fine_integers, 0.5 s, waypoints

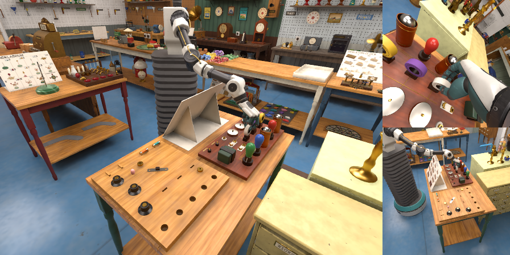R 380 -742 83, -2 -3 -100, 78 -62 0, 13, tips 15 32 124, 24 60 125, 6 59 125, -10 43 56, -22 42 51. Base. Camera 55 -1608 597, 3 86 -51, 100 -2 1
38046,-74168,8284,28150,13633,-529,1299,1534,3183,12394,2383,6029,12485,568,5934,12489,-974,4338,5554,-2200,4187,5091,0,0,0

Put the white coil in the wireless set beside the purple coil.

38108,-74132,8185,28237,13440,-546,2140,1520,2759,12404,2356,6453,12492,579,6360,12512,-987,4275,5567,-2169,4186,5090,-7,-16,4
